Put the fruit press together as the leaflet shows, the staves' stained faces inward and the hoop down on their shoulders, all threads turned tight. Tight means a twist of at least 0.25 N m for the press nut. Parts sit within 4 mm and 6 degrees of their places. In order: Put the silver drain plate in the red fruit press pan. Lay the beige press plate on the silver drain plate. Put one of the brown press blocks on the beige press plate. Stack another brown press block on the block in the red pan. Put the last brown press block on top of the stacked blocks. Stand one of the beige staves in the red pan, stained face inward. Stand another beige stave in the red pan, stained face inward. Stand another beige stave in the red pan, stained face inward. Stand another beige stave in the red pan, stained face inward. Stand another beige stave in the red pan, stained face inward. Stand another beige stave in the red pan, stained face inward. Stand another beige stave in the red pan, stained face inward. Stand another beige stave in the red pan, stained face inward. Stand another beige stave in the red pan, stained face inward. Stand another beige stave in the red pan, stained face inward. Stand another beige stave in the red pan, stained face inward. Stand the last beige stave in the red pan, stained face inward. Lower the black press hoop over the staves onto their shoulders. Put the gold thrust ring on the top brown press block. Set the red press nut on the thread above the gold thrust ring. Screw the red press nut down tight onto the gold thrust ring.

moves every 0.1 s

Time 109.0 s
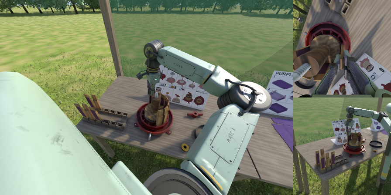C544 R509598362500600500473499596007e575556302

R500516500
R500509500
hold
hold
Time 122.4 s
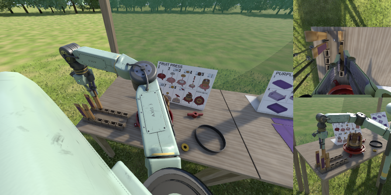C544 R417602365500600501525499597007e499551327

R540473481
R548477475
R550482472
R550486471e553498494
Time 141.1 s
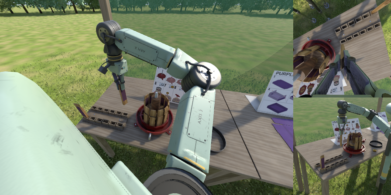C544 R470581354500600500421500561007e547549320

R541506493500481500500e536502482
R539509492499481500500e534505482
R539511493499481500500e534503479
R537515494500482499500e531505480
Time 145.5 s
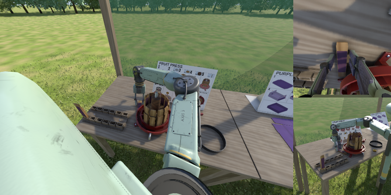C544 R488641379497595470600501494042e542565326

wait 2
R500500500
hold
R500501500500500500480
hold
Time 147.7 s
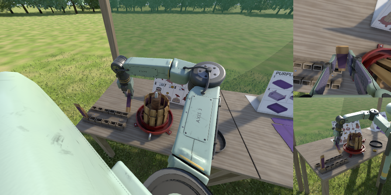C544 R471614373502598521599501488029e549547318

R469479490523503497500e488505507
R468481490522503497500e481507511
R468483489522503497500e474498510
R466486489522502496500e465482506
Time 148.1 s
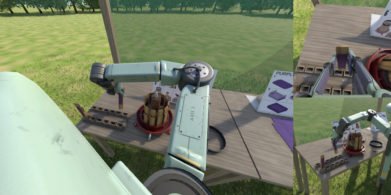C544 R456605368508584554599501483029e542548321

R466488488523502496500e456476503
R466491488522503496500
R466494487522503496500
R464498487522503495500
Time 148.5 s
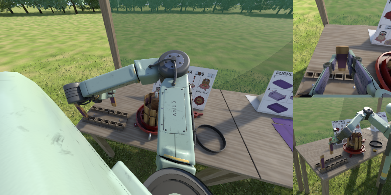C544 R444602364515565574598500480029e523541323

R464501487522503495500
R466507488522503495500
R469513489521502495500
R477518491515501497500
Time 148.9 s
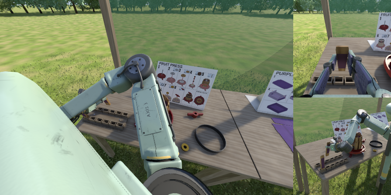C544 R429605358522535591597500476029e497544324

R485518494509500498500
R494512497
hold
R500500500
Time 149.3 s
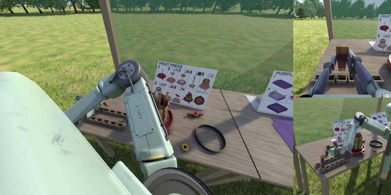C544 R426609357523530593597500476029e489549324

hold
R500500501
R501502503498500501500
R501505506496500501500
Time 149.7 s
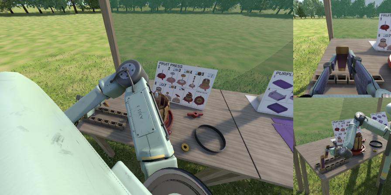C544 R426610358522532592597501476029e489549324

R501508505496500500500
R500510502498500500500
R500511500
R500511500
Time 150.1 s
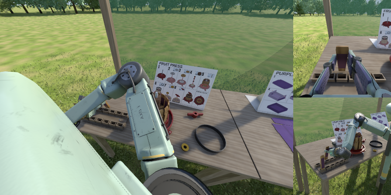C544 R427614359522535591597500476029e490551325

R500510500
R500508500
hold
hold
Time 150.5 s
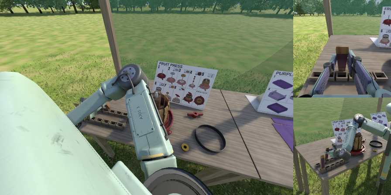C544 R427617359522535591597500476029e489553325

hold
R500491499
R500483499498500500500
R500479499494501501500
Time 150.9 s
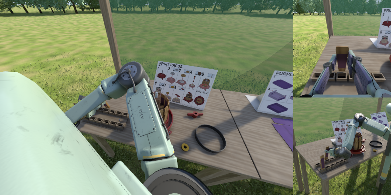C544 R426613359522537590597500476029e491551325

R500482499490501502500
R500489498487501503500
R499496497487500504500
R499500498491500503500e509496500
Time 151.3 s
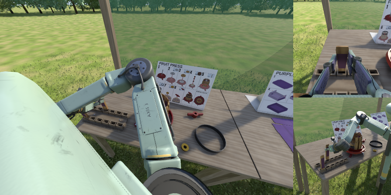C544 R426609358521553582597500475029e497547325

R500500500
hold
hold
R500505500
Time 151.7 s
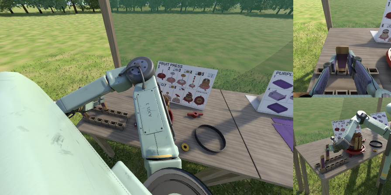C544 R426609358521554582597500475029e498546325

R500510500500500499500
R500514500
R500513500
R500513500
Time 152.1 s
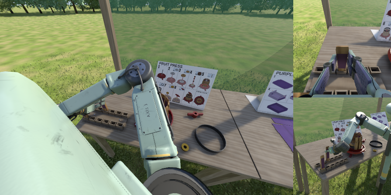C544 R426614358521554582597499475029e496549326

R500511500
hold
hold
R500500500
hold
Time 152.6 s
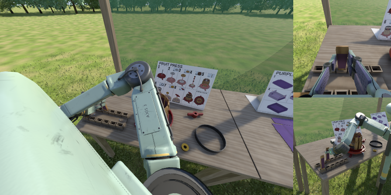C544 R426616358521554582597499475029e496551326

R500500500500500500522
hold
R500499500
R500497500
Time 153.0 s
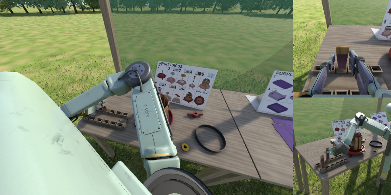C544 R426616358521554582597499475044e496551326

R501496499500499500500
R502491494496493501500
R503487489490485501500
R507484485483475501500e563498504
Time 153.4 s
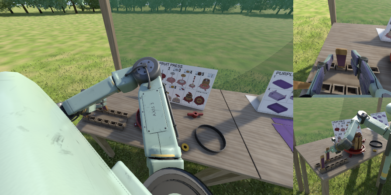C544 R427612355509561579599499489051e503547326

R511484484478467500500e582521507
R514481488476463497500e584526502
R513478493476462495500
R509476499477462492500
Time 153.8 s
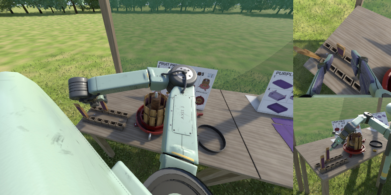C544 R432604350479584551592499540051e533554326

R504476505478462489500
R498479513480462486500e489506505
R492484517482462483500e465505510
R488495520485462481500e450496509
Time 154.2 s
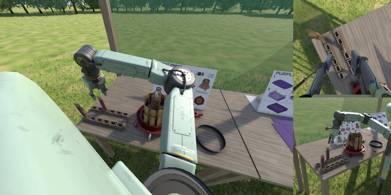C544 R431596355481597514559500581051e532556327

R487503520488463480500
R490509516492471483500
R494514509496481488500
R498510505500491494500
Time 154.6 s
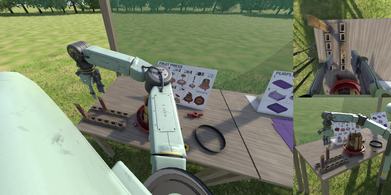C544 R428600361499600499525501597051e512555329

hold
R500501500501500500500
hold
R500502500500500500477
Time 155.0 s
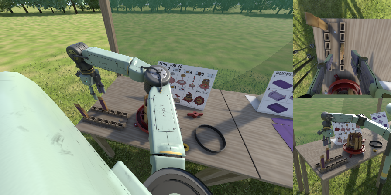C544 R428601361500600500525500597051e511556329

R500508501
R500516500
R500521500
R499519500
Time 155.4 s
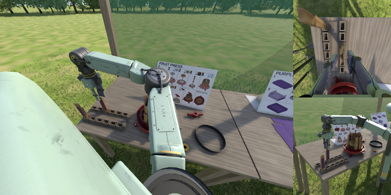C544 R427606361500600500524500597029e511558330

R499517500
R500514500
R500509500
hold
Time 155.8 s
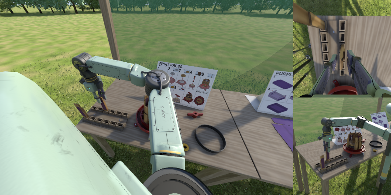C544 R427612361500600500525500597028e512561331

hold
hold
R500499500500500500472
hold
R500500500
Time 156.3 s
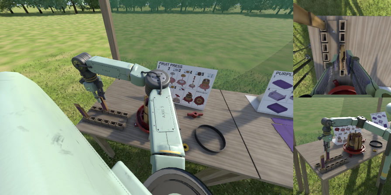C544 R427612361500600500525500597017e512561331

hold
hold
hold
hold
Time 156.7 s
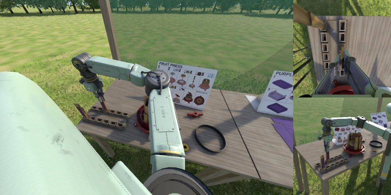C544 R427612361500600500525500597007e512561331

hold
R501493500
R501482500
R505471499500497500500
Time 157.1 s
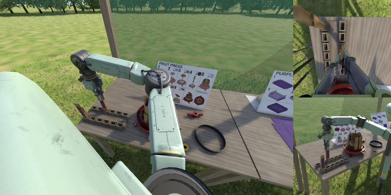C544 R427607361500600500524500597007e512559330

R512465498500491500500
R520465496500484500500
R526469495500479500500
R531475494500476500500
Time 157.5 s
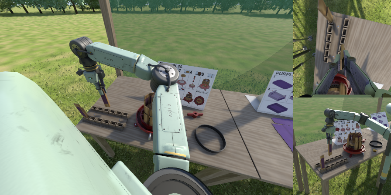C544 R436594360500600501501499600007e517553329

R534479494499475500500
R536483493499475499500
R538485493500475499500
R539487493500475500500e535491489
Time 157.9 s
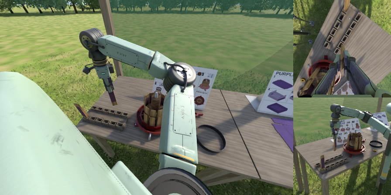C544 R451587357499600501465499594007e531552326

R538490493499476500500e535491487
R539493493499476499500
R539496493500475499500
R539498493500475500500e535498484
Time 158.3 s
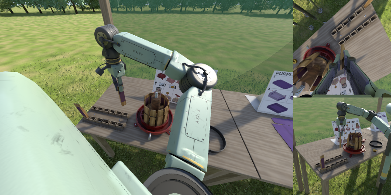C544 R467584354499600501435499576007e545550321

R540500493500475500500e535496481
R540502493499476499500e534497480
R539506493499476499500e533499479
R539510494499475500500e533503479
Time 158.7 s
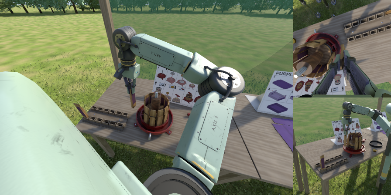C544 R483585351500600500413499550007e560549313

R538515494500475500500e532505478
R533518495500479500500e528505479
R523520495500487499500e520507485
R514516497500493499500e513509492
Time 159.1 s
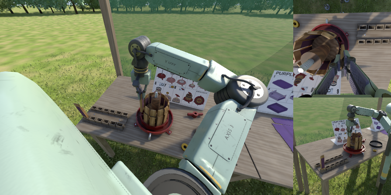C544 R495593349500600500403500526007e571552304

R506508499e505506498
Re502501499
hold
hold
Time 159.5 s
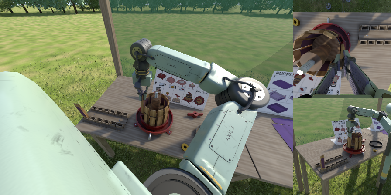C544 R496594348500600500403500525007e573553304

R500505500
R500510500
R501516500
R501518500
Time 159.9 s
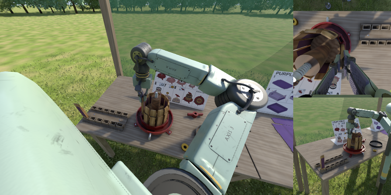C544 R497599348500600500403500525007e573555304

R500518500
R500515500
R500508500
R500503500
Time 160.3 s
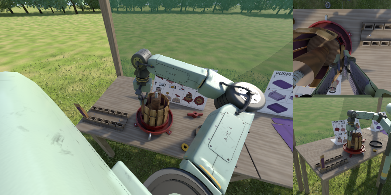C544 R497603348500600500403500525007e574558304

hold
hold
R500502500500499500521
hold
hold
